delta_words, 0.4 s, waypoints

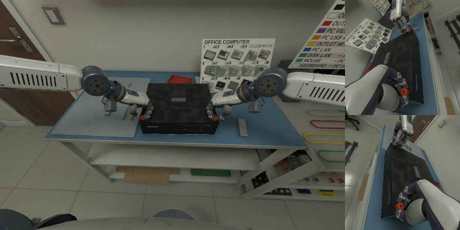R 181 400 348, 0 100 0, -87 0 49, 11, tips 15 33 124, 24 60 125, 6 58 125, -10 43 56, -22 42 51. L -123 401 351, 1 100 -1, -89 0 -45, 11, tips 13 -32 124, 24 -58 125, 6 -58 124, -10 -43 56, -22 -42 51. Base. Head 4 48. Camera 509, 0 74 67, 100 0 0

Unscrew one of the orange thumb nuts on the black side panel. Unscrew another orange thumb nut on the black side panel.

R left 1 near 1 ccw 25 close 11t501514496i499493498m501494498r500501500l500500500 L right 1 near 1 ccw 25 tipleft 1 close 11t503487496i499507498m500503499r500500500l500501501 B500500500
